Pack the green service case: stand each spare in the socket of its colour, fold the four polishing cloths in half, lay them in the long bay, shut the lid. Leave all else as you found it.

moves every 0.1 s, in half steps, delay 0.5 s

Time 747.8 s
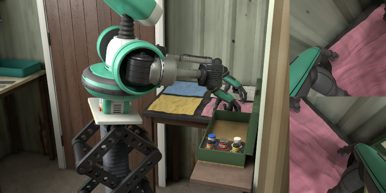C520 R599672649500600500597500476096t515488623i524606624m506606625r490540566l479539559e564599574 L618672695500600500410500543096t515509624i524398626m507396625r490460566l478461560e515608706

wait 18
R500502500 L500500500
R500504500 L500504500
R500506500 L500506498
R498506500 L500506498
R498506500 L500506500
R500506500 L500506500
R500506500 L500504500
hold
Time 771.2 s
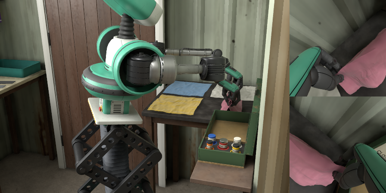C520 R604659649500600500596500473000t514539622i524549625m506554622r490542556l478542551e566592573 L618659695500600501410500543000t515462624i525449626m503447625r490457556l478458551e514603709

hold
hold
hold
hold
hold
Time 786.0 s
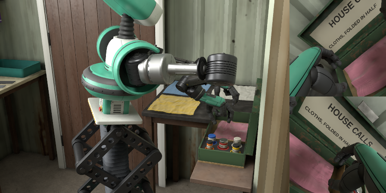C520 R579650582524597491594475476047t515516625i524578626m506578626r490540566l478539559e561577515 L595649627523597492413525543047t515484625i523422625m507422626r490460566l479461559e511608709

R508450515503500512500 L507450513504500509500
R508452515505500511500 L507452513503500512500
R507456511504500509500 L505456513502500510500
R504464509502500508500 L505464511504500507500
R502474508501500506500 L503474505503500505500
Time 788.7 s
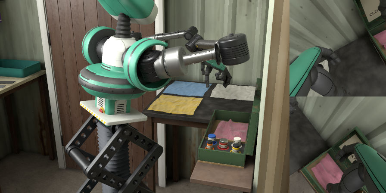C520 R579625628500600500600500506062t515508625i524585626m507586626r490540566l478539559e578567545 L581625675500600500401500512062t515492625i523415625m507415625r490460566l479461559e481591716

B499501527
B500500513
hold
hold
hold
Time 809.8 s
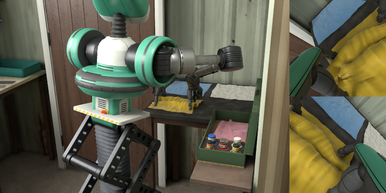C520 R561674686499600498525502597096t515488623i524606624m507602626r490540566l478539560e587588593 L518674704499600498456498410096t515512623i524395625m507400626r490460566l479461559e427612711

R507506511m499512499 L506504515m499489499
R505506511m500512498 L505504513m500489499
R505504511m500512498 L504504516m500490498
R505504511m500511498 L504504516m500492499
R504502509 L504502516m500493499
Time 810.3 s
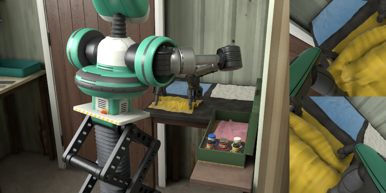C520 R561673688499600498525503597096t515488623i524606624m506597626r490540566l478539560e587588595 L518674706499600498456498410096t515512623i524395625m506401626r490460566l479461559e427612711

R504502509 L503502514m500495499
R504502509m500502500 L505502513
R502502510 L505502511m500498499
R502504510m500499500 L505502511m500499500
R502504510 L505502511
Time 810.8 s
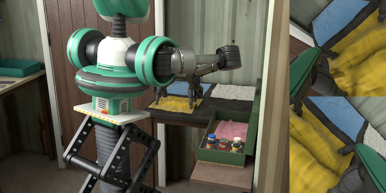C520 R563674691499600497525503597096t515488623i524606624m506608625r490540566l478539560e586588597 L519674709499600497456497410096t515512623i524395625m506392625r490460566l479461559e427612711

R504504509m501500500 L505504513m501500500
R504504509 L503504514
R504504509 L503504514m501498500
R505506511 L503504514
R505506511 L505504513m499497500
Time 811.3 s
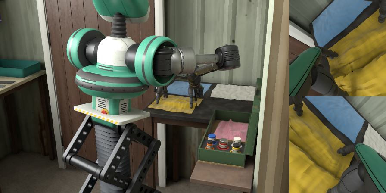C520 R563674693499600497525503597096t515488623i524606624m506608625r490540566l478539560e585588599 L520674711499600497456497410096t515512623i524395625m506391625r490460566l479461559e427611711

R503504512m500506500 L505504513
R502504510m500507500 L503504514
R504504507m500507500 L503504512m499496500
R503506505m500507499 Lm499495500
Rm500507499
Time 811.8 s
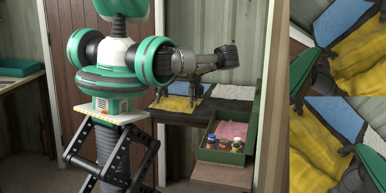C520 R564674695499600497525503597096t515488623i524606624m507604625r490540566l478539560e585589600 L521674714499600498456498410096t515512623i524395625m507395625r490460566l479461559e428611711

Lm500495499
Rm500507499
hold
hold
hold
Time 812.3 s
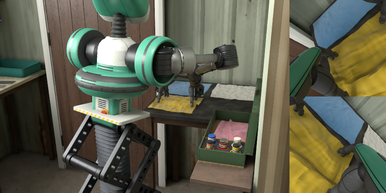C520 R565674697499600497525503597096t515488623i524606624m507605626r490540566l478539560e584589601 L522674716499600498456498410096t515512623i524395625m506394626r490460566l479461559e428611711

R500496502m499506499 L499496502
R500488502 L499488502
R500488502m500501500 L500488502m499500500
Rm500495501 Lm500503501
hold
Rm500496500
Rt500507501i500497501m500495500 Lt500498501i500503501m500504500
R500500498t500513501i500492501m500491500 L500500498t500492501i500509501m500509500
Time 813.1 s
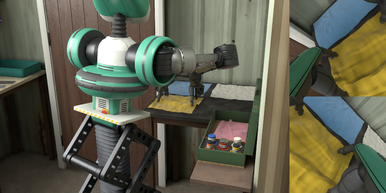C520 R565673697499600497525503597096t515488623i524606624m506612624r490540566l478539560e584588601 L522673716499600497457497410096t515512623i524395625m506390625r490460566l479461559e428611712

R499498494t500515501i500489501m500488500 L499500496t500489501i500512501m500512500
R498498490t500513500i500489500m500488500 L496498493t500488501i500510500m500511500
R498498490t500506500i500490500m500488500 L496498491t500488500i500509499m500511500
R497500488t500503500i500501500m500499500 L496498491t500499500i500498500m500500499
R497500486t500512500i499496500m500495500r500500499l501500499 L495498489t500491500i500503500m500504500r500499499l500500499
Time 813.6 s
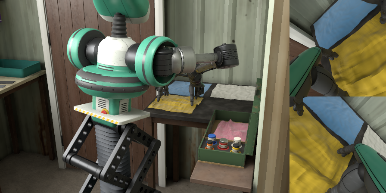C520 R565672697499600497525504597096t515492624i524603625m506604625r490540566l478539560e584588601 L522672716499600497457497410096t515510624i524397625m506395626r490460566l479461559e428610712

R495500487t500503500i500499499m500497500r500500501l501500500 L493498489t500498500i500502500r500500501l500500501
R495498487i500497500m500495500 L493498489t500497499i500502499m500505500
R497498486m501500500r500500501 L495498489t500499500i500503500m500504500l500500501
R497498486i500496500m500498500 L495500489t500492500i500503500m500504500r500500499l500500499
R497500488 L496502491t501481499i500510500m500509499r500500497l500500497
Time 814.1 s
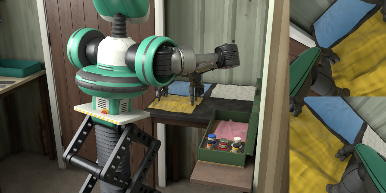C520 R564672695499600497525503597068t515507624i524591626m506590625r490540566l478539560e585587600 L521672714499600497457497410073t515496625i524409626m506408625r490460565l479461559e427611712

R498502490 L496502493t500499500i500501500m500502500r500499500l500500499
R499504494 L499504494t499507500m500498500l500500501
R499506496 L500506498
R498506499 L500506500t500505500
R500506500
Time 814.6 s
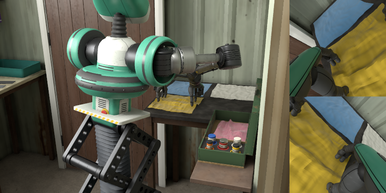C520 R563672691499600497525503597061t515510624i524586626m506585625r490540566l479539560e586587597 L520672711499600497456497410057t515487625i523415626m506416625r491460566l479461559e427611711

hold
R500500500
hold
hold
L500500500
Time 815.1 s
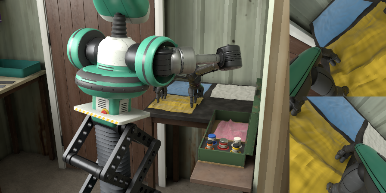C520 R563673690499600497525504597060t515510624i524584625m506584625r490540566l479539560e586588596 L520673711499600497457497410060t515490625i523415626m506416625r491459566l479461560e427612711

R500500500 L500502500
R500502500 L500504498
R500504500 L500504498
R500506498 L500504500
R500506498 L500504500
R500506498 L500504500
Rm501500500 L500506500
hold
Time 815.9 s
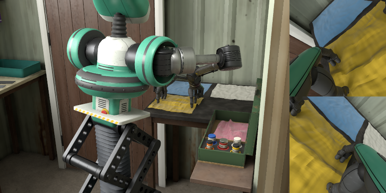C520 R563673690499600497525504597060t515510624i524584625m506584625r490540566l479539560e586588596 L520674711499600497457497410060t515491625i523415626m506416625r491459566l479461560e427612711

Rm501501501 L500504500499500502500
Lm501499501
Li501500500
hold
hold
R497504497 L499504496
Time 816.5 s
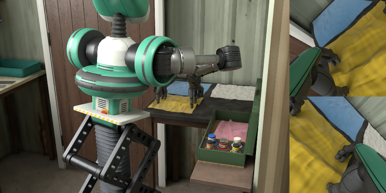C520 R563674690499600497525503597060t515510624i524584625m506584625r490540566l479539560e586589596 L520674711499600498457498410060t515491625i523416625m506416625r491459566l479461560e427612711

R496504493 L498504492m500498501
R496506491 L496504491
R496506491 L496504491
R496504491 L496504491i499500500
R496504491496500501500m500497500 L496506491m501503500
R495506489m500495500 L495506489
R495506489m500494500 L497504488m500506499
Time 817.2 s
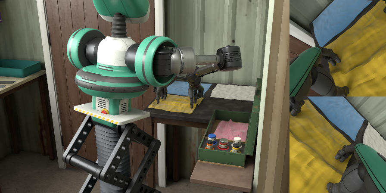C520 R563674690500600497525503597060t515510624i524584625m506586625r490540566l479539560e586589596 L519674710499600498457497410061t515491625i524416625m506414626r491459566l479461560e427612711

R495506489m500493500 L497504488m500507499
R495506489 L497504488m500508499
R495506487m500492500 L495502489
R497506486m500492500 L495502489i501501500m500505500
R497506488m500492499 L496504491
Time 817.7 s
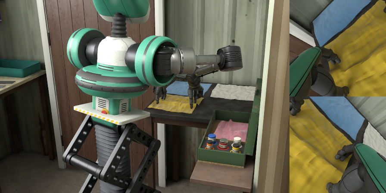C520 R562674688500600497525503597062t515510624i524584625m506589626r490540566l479539560e587588595 L519674709499600498457498410063t515491625i523416625m507410626r491459566l479461560e426613711

R497506488 L496504491
R495506489m500494499 L496504491m499499501
R495504489 L495504489i500504500
R497504488 L495504489
R498504490m500500501 L496504491i500501500m500501500
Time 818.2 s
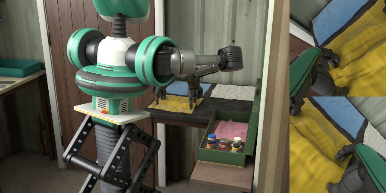C520 R561674686500600497525503597060t515510624i524584625m506586626r490540566l479539560e587589593 L518674707499600497457497410060t515491625i524414625m507418625r491459566l479461560e426613711

R498506490i500497500m500501501 L496504491
R495506489m500502500 L495504489i500499500
R495506489m500502500 L495504489m500505500
R495506489i500500501 L495504489
R495506489i500501500 L495504489
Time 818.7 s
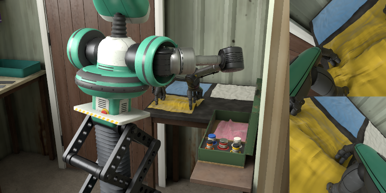C520 R561674684499600497525503597058t515510624i524586625m506580625r490540566l479539560e587589592 L517674705499600498457497410061t515491625i524417625m506414626r491459566l479461560e426613710

R495506489 L495504489m500506500
Ri500498500m500498501
Lm500506499
Ri500499500 Li499501500m500506499
Rm501496500
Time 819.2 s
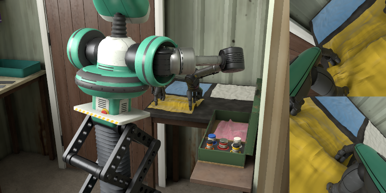C520 R560674683500600497525503597060t515510624i524585626m506585625r490540566l479539560e588589590 L517674703499600498457497410062t515491625i524415625m506413625r491459566l479461560e426614710

Rm501495500
Lm501503500
R497506495m500495500
R497504495m500494500 L500500498
R499500494 L500498498m500502500
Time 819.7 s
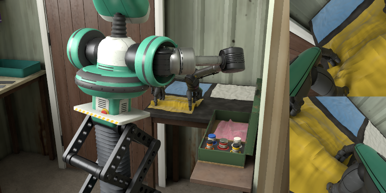C520 R560674682500600497525503597061t515510624i524584626m506587626r490540566l479539560e588589590 L516674702499600498457497410060t515491625i524415625m506417625r491459566l479461560e426614710

R500496498 L500494498m500501501
R500494502 L500492502
R502494508m500500499 L502492508i501500500m500498500
R505498513m500503500 L503496512m500497500
R506500515 L505498511498500500500
R506500517m500503500 L505500513
R504500516 L505498513
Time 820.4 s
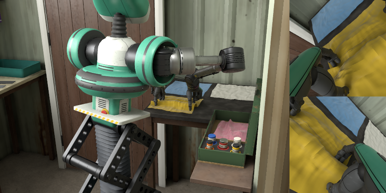C520 R560673681499600496525504597058t515510624i524584625m506582626r490540566l479539560e588588589 L516674702498600497457496410059t515491625i523416625m507419625r491459566l479461560e426614710

R506500515 L505498513
R506500515498500500500 L505500513
R506500515 L505502511
R502502510 L502502508
R501506504 L501504504
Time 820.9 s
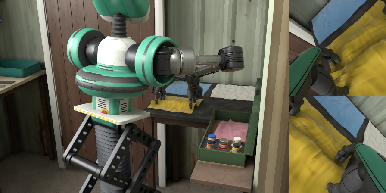C520 R561673685499600496525504597059t515510624i524584625m506584625r490540566l479539560e587588592 L517673704498600496457495410060t515491625i524416625m507416626r491459566l479461560e426613710

L500506500
R500504500i500501500
L500502500
Rm500500501 L500502500498500500500m499500500
hold
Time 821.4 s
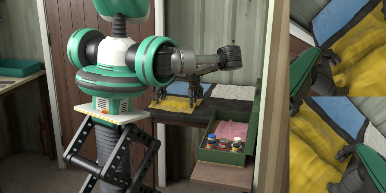C520 R562673688499600495525505597060t515510624i524584625m506585625r490540566l479539560e587588595 L518673707498600496457495410060t515491625i524416625m507416626r491459566l479461560e426613711

Ri500502500
Rm500501501
hold
Ri501500500
R500502498i500499500m500502500
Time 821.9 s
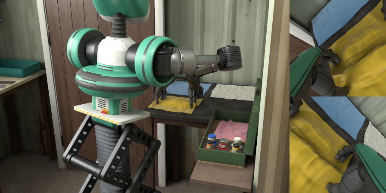C520 R562674688499600495525505597059t515510624i523583625m506584625r490540566l479539560e586588595 L518674707498600496457495410060t515491625i524416625m506415625r491459566l479461560e426613710

hold
Lm500500499
hold
Rm500502501
hold
Li499500500m500500501
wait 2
R500502498 L498500499
R499502496 L497502497
R499502494 L499502496
R496502493 L499502494m500501500
R496502493 L499500494m500502500
R499502494m500499500 L497502495
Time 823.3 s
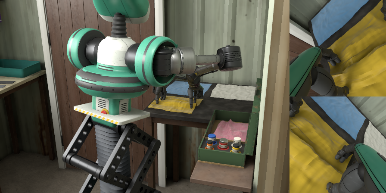C520 R562673688499600495525505597060t515510624i524584625m506584625r490540566l479539560e586588595 L518674707498600495457495410061t515491625i523416625m506415625r491459566l479461560e426613710

R498502492m500497500 L497502495m500503500
R496502493 L496500493
R496500493m500495500 L498500492m500504500
R496502493 L499502494
R498502492m500495499 L499502494
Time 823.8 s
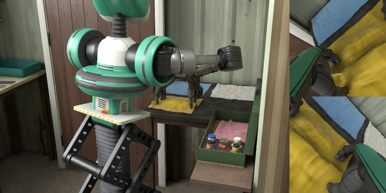C520 R562673687499600495525505597061t515510624i524584625m506588626r490540566l479539560e587588594 L518674707498600496457495410061t515491625i523416625m506414625r491459566l479461560e426613710

R499500494 L499500494
R499500494 L499500494
R499500494 L499500494m499503500
R499500494m500501500 L497502495
R499500494 L497500495
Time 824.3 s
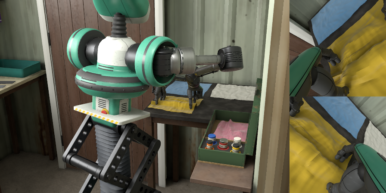C520 R561673686499600495525505597060t515510624i524584625m506586626r490540566l479539560e587588593 L518674705498600496457495410061t515491625i523416625m506415625r491459566l479461560e426614710

R499502494m500502500 L497500495
R499502494 L499502494m500502500
R496502493m500501501 L499500494
R496502493 L499500494m501502500
R496502493m501499501 L499502494
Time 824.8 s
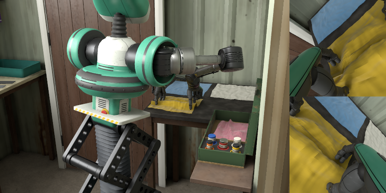C520 R561673684499600495525505597059t515510624i524584625m506583625r490540566l479539560e587588592 L517674704498600496457495410060t515491625i523416625m506416625r491459566l479461560e426614710

L499500494
R496504493m501496500 L499500494
R496502493 L497500495
Rm500495500
Rm500495499
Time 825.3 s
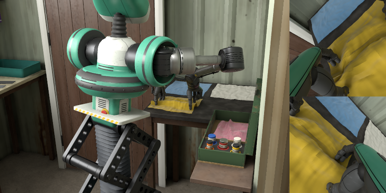C520 R560673683499600495525505597061t515510624i524584625m506587626r490540566l479539560e588589591 L517674703498600495457495410060t515491625i523416625m506416625r491459566l479461560e426614710

Rm500495499 Lm500501500
hold
Rm500497500
Rt500504500i500497500m499495500 Lt500497500i500503500m500504500
R500500502t500505500i500495500 L503500503498500500500t500496500i500505500m500505500
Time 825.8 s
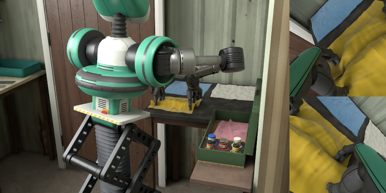C520 R560673682499600495525505597061t515510624i524584625m507587626r490540566l479539560e588589590 L516674702498600495457495410060t515491625i523416625m507416625r491459566l479461560e425614710

R501500506t500505500i500495500m500495500 L503500505496500501500t500496500
R502500508498500500500t499504500i500495500m500495500 L504500507495500503500t500496500i500505500m500505500
R501500506t499504500i500495500m500496500 L504500507495500503500t500496500i500505500m500505500
R501500506498500500500t500504500i500495500m500496500 L503500505494500501500t500496500i500505500m500505500
R501500506498500500500t500504500i500495500m500496500 L503500505494500501500t500496500i500505500m500505500
R502502508t500504500i500495500m500496500 L503500505t500496500i500505500m500505500
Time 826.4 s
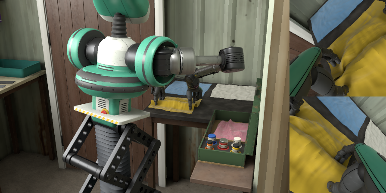C520 R560674682499600495525505597054t516512624i524582625m506581625r490540566l479539560e588589590 L516674702498600495457495410056t515489625i523418625m507418625r491459566l479461560e425614710

R501502506t500504500i500495500m500496500 L503500505t500496500i500505500m500505500
R501502506t500504500i500495500m500496500 L503500505t500495500i500505500m500505500
R501502506t500504500i500495500m500496500 L503502505t499495500i500505500m500505500
R501502506t500504500i500495500m500496500 L503502505t499495500i500505500m500505500
R501502506t500504500i500495500m500496500 L501500506t500495500i500505500m500505500
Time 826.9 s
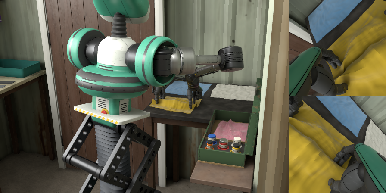C520 R560673684499600494525507597040t515519624i524575625m506573625r490540566l479539560e587588592 L517673704496599490457489410042t515483625i523426625m507425625r491459566l479461560e426614710

R501502506t500504500i500495500m500496500 L501500506t500494500i500505500m500505500
R501502506t500504500i500495500m500496500 L504502507t500494500i500505500m500505500
R501502506t500505500i500495500m500496500 L504502507t500494500i500505500m500506500
R501502506t500505500i500495500m500496501 L503500505t500494500i500505500m500505500
R501502506t500505500i500495500m500496500 L503500505t500494500i500505500m500505500
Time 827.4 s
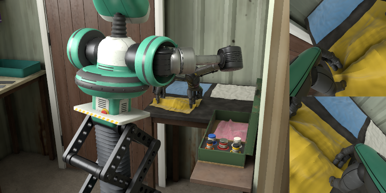C520 R561674686499600494525507596028t515524624i524568625m506568625r490540566l479539560e587588594 L518674705496599490457489410029t515477625i523433625m507431625r491459566l479461560e427614710

R501502506t500505500i500495500m500495500 L503502505t500494500i500505500m500506500
R501502506t500505500i500494500m500495500 L501502506t500493500i500506500m500506500
R501502506t500505500i500494500m500495500 L501502506t500492499i500506500m500506500
R501502506t500505500i500494500m500495500 L503502505t500491499i500506499m500506499
R499504506t500506500i500493499m500495500 L503502503t500494498i500507498m499507499
